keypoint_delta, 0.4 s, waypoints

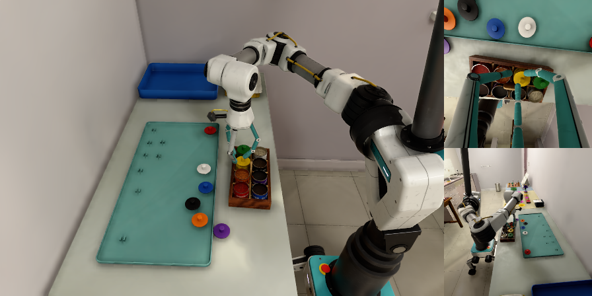R 55 661 694, 1 100 4, 44 -4 90, 31, tips 0 -22 199, 19 11 200, -19 11 199. Base. Camera 753, 0 67 74, 100 0 0

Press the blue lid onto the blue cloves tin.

R437493462521498494474501496t500501500i500500499m501500500 B500500500
